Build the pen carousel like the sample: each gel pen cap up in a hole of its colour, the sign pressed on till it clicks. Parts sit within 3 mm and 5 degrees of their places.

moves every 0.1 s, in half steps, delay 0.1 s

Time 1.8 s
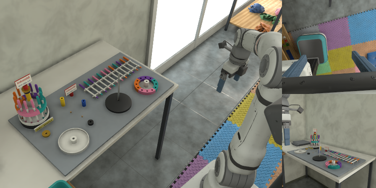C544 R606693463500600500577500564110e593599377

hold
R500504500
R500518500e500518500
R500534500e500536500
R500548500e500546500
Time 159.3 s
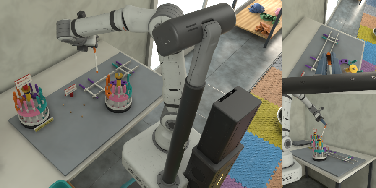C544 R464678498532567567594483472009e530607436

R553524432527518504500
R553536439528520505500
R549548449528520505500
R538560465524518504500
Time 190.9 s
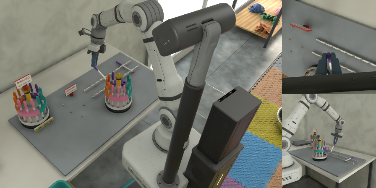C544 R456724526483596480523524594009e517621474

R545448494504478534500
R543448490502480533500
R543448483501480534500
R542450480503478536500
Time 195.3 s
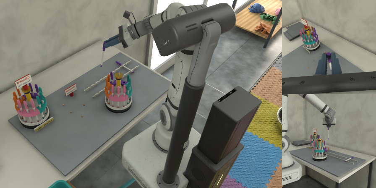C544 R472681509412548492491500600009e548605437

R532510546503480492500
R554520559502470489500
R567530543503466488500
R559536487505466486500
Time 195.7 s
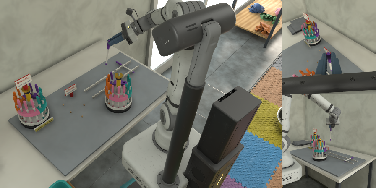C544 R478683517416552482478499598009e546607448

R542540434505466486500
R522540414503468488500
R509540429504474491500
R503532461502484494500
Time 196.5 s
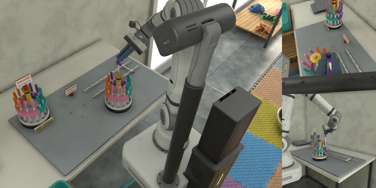C544 R488696503432562460450500586009e546607451

hold
R500506500
R500512500
R500516500
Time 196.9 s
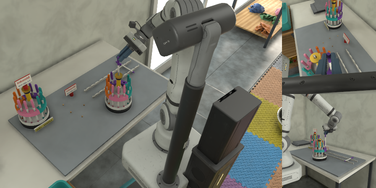C544 R488697503432562460450500586009e546607451

R500516500
R500514500
R500508500
R500504500
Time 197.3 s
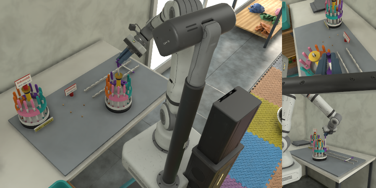C544 R488700503432562460450500586009e545608453

hold
hold
hold
R500526500
R500554500
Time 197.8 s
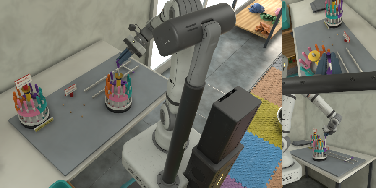C544 R488700503432562461450500586009e545608453

R500570500
R502568501
R501554498500502500500
R500536500
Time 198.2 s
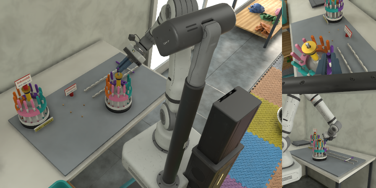C544 R488714503432561460450500586009e543610462

R500518500500500500500
hold
hold
hold
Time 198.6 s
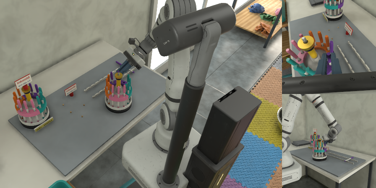C544 R488718503432561460450500587009e543612466

R500500500500500500510
R500500500500500500507
hold
hold
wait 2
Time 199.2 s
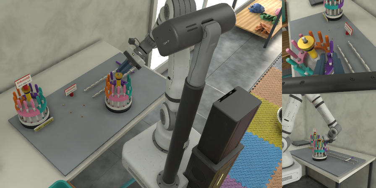C544 R488718503432561460450500587016e543612466

hold
R518482510
R536468522499502497506
R541468528498506492500
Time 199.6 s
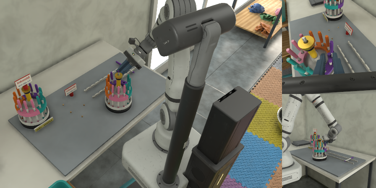C544 R490716504432561460450500587016e544611464

R531480533500512483500
R518496541498516474500
R509508547497520469500
R501520552495522468500
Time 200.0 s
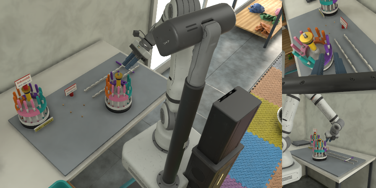C544 R496713512437570466459508591022e545610463

R497524554498522467500
R495528554498522467500
R492528555498524467500
R490530554498524467500
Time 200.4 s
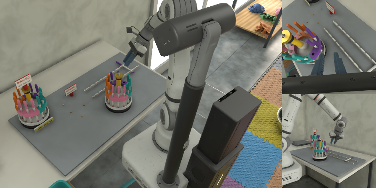C544 R495718523450583473477517596022e541613467

R491530552498522467500
R491532552497522469500
R491532552497522469500
R490532551496524466500
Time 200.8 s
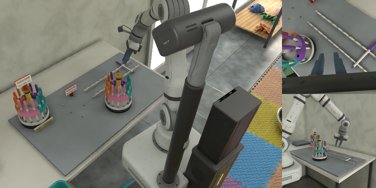C544 R494723533465591478495522597022e537616473

R488532550496524466500
R488532550498522467500
R489532548498522467500
R489530548498522467500
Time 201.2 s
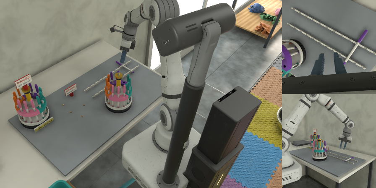C544 R491731545486597480518522596022e528624485

R487530547497524469500
R487530547497524469500
R489532545498522467500
R489530545498522467500
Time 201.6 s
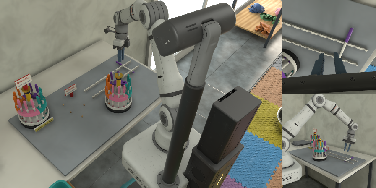C544 R489737554503598479537519591022e522632493

R487530544498522467500
R488528543497522469500
R489528538497522469500
R490522532497520469500
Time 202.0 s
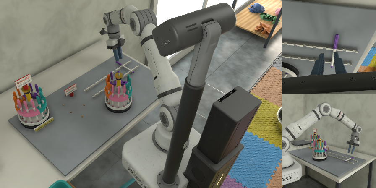C544 R486744564524594474556508583022e511651505

R493516524498518474500
R495508514498512484500
R499502504500506493500
R500500500
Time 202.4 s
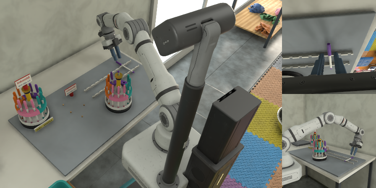C544 R484747568535589470565500576022e507661509

hold
hold
R500516500
R500532500498498499500
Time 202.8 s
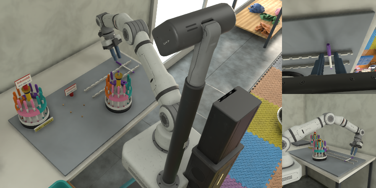C544 R484748568535589470566499575022e507662510

R500540500
R500532500500500500500
R501516498
hold
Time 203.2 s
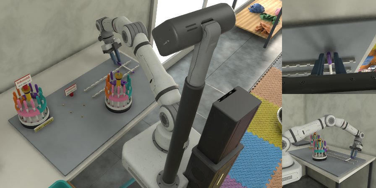C544 R484754568536588469565500576022e506666511

R500500500
R500500500500500500485
hold
hold
hold
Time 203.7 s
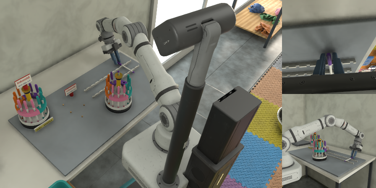C544 R484754568536588469565500576012e506666511

hold
hold
R499480497501496506497
R499460494501492513500
R500446486503486524500
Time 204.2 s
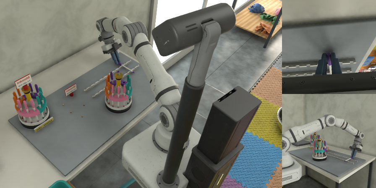C544 R484752568534589470564501577009e507661510

R501448477503482531500
R504448466504480534500
R505448460504480534500
R505448457503480536500
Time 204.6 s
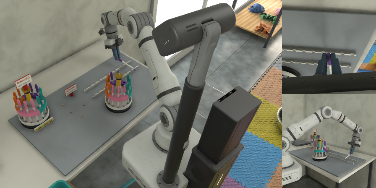C544 R484741563518595476552512585009e515643500

R504448455503480536500
R505448453503480536500
R506450451504480534500
R508450450504480534500
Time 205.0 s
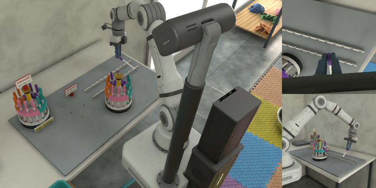C544 R486731553496598479535521591009e524628489

R506450448501480534500
R506448448501480534500
R507450447504480534500
R507450444504480534500
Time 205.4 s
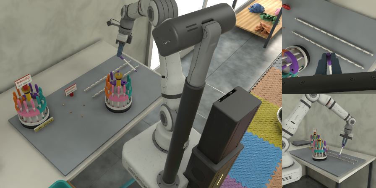C544 R487720543476595479515525595009e533618477

R508450442503480536500
R508452445503478536500
R509452443503478536500
R508452442504480534500
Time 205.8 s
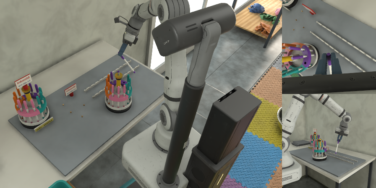C544 R489711532458588477497524597009e538613468

R508454442504480534500
R509456441504478534500
R510456442501478534500
R510458442501480534500
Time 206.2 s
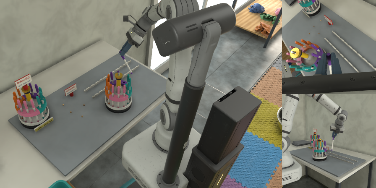C544 R490702520442576471478519596009e544609458

R512462440503480536500
R512468440503478536500
R511476445502480533500
R508496460503482528500
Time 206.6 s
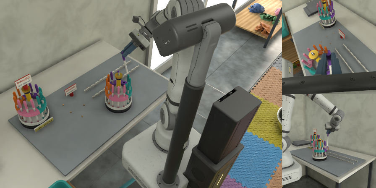C544 R493693508429560463460509591009e547607452

R504514473503486524500
R501522488500490514500
R501518496
R501510498
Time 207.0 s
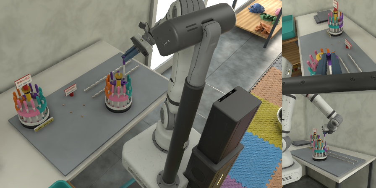C544 R494695502424548456450500587009e548608454

hold
hold
hold
R499506502
R499512502499500502500
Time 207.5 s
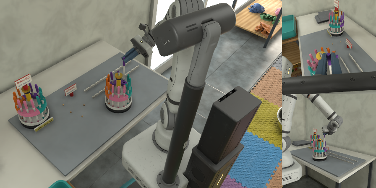C544 R494696501424548455449501586009e547608456

R500520500
R502528501
R500542500
R500558500
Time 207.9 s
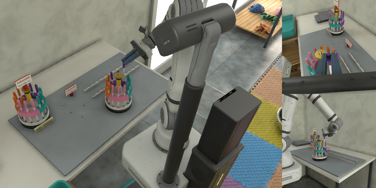C544 R494701502424547455449500586009e547610461

R500566500
R501568498
R501554498
R500536500
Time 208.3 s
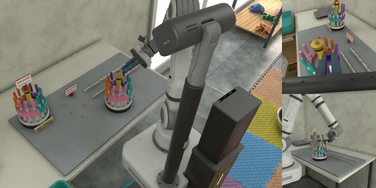C544 R494715501424547455449501586009e546614471

R500516500
hold
hold
hold
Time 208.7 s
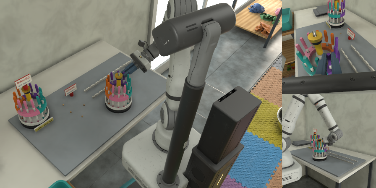C544 R494718501424547455449501586009e546615473

hold
R500500500500502500507
hold
R500500500500500500500
hold
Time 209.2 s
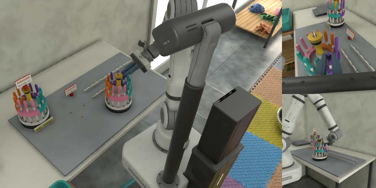C544 R494718501424547456450501587016e546614473

hold
hold
hold
hold
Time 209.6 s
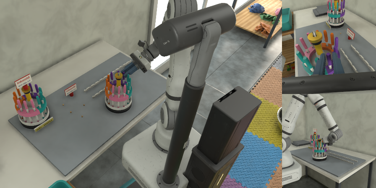C544 R494718501424547455450501586016e546614473

R519488511
R536476525501500498504
R535476538507498493500
R512486547512494486500
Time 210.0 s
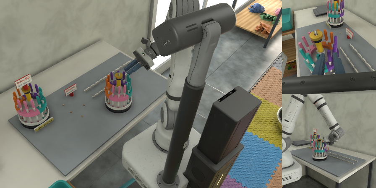C544 R499714506425550456449500586020e548614471

R471502553516492480500
R436516556520490475500
R413524547524490472500
R406528535524490472500
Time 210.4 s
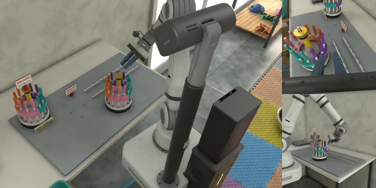C544 R491716516436565458444498583020e544614472

R402530523524492472500
R399532514524492472500
R398532501524492472500
R402532491522490474500
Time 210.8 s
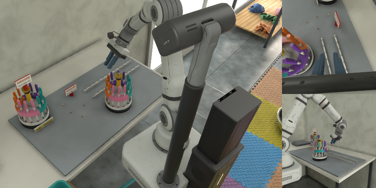C544 R468723520456584468437496578020e529617473

R403532483524490475500
R405530477524492475500
R407530466522492474500
R410528461522490474500
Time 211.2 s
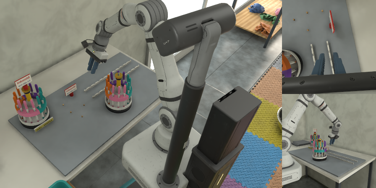C544 R448730515474595481431496572020e515620470

R415528454522490474500
R421526449522492474500
R435522449521492476500
R450516456517492478500
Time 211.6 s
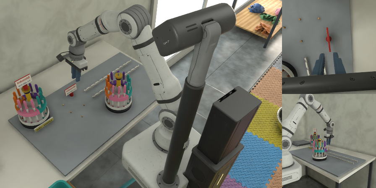C544 R433735506491599493426498568020e504624466

R472508474512496486500
R490504490506498495500
hold
R501500498
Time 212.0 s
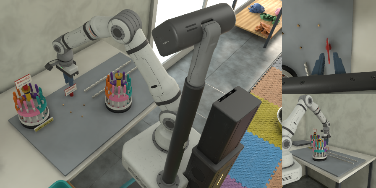C544 R427737501500600501424499565020e496627462

hold
hold
R502522501
R502544501
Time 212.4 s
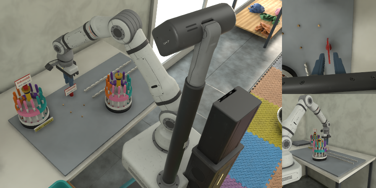C544 R427738501499600501424499565020e496627462

R500554500498500499500
R500546500
R500542500
R500536500
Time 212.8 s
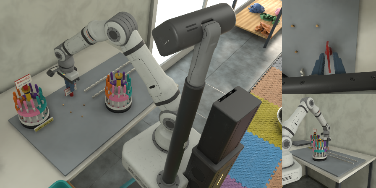C544 R428748501500600500424500565020e492631465

R500522500
R500506500
hold
R500498500500500500480
hold
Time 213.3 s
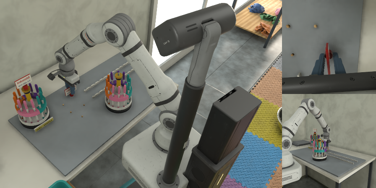C544 R428751501500600500424500565020e491633465

hold
hold
hold
hold
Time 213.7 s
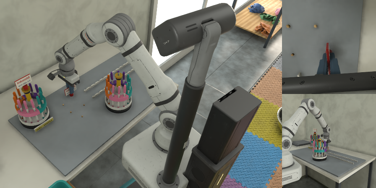C544 R428751501500600500424500565005e491633465

hold
hold
R503474499
R509446497
R529424493
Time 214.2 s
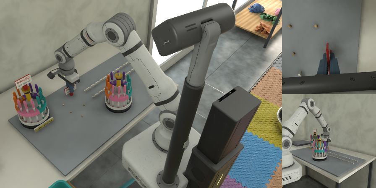C544 R428748501500600500424500565004e491632465

R550418490
R563416489
R568418488
R572422486
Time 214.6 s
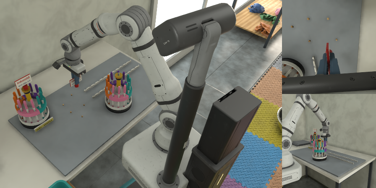C544 R440729499499600500424499565004e507619458

R575424486
R578426485
R579428486
R579432486
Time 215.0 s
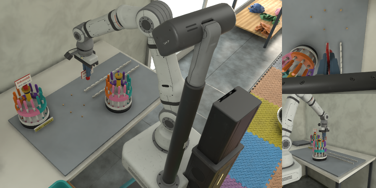C544 R454715496499600500424500565004e520612451

R581432485
R583434484
R585436485
R586442483
